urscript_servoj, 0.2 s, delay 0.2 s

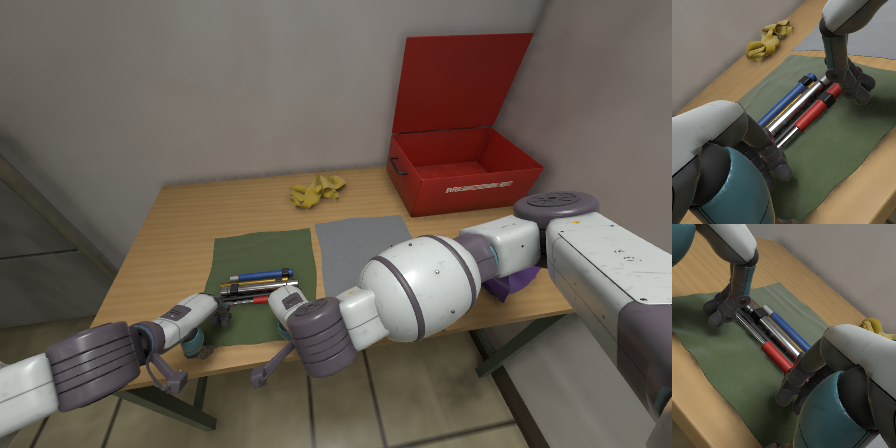R joints 91 36 -102 137 16 -86 90, 475 30 837, 7 2 -100, 96 29 7, 42, tips 21 27 153, 30 89 154, 5 89 154. L joints 71 73 -79 140 23 -55 60, 492 200 835, 5 -2 -100, -92 38 -6, 42, tips 21 -27 153, 30 -89 154, 5 -89 154. Torso joints 460. Base. Head -12 45. Camera 206 -17 1420, 69 -15 -71, -21 -98 0
servoj([1.5913, 0.6236, -1.7834, 2.3970, 0.2872, -1.5077, 1.5741]) # right
rq_move(166) # right
set_thumb([0.021, 0.027, 0.153]) # right
set_index([0.030, 0.089, 0.154]) # right
set_middle([0.005, 0.089, 0.154]) # right
servoj([1.2404, 1.2736, -1.3765, 2.4407, 0.4029, -0.9561, 1.0455]) # left
rq_move(164) # left
set_thumb([0.021, -0.027, 0.153]) # left
set_index([0.030, -0.089, 0.154]) # left
set_middle([0.005, -0.089, 0.154]) # left
set_torso([0.460])
set_base([0.000, 0.000, 0.0000])
set_head([-0.2114, 0.7860])

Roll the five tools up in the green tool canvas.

servoj([1.5853, 0.6240, -1.7866, 2.3969, 0.2800, -1.5076, 1.5743]) # right
rq_move(165) # right
set_middle([0.005, 0.090, 0.154]) # right
servoj([1.2340, 1.2746, -1.3779, 2.4392, 0.3959, -0.9530, 1.0473]) # left
rq_move(165) # left
set_index([0.030, -0.090, 0.154]) # left
set_middle([0.005, -0.090, 0.154]) # left
set_base([0.000, 0.000, -0.0001])
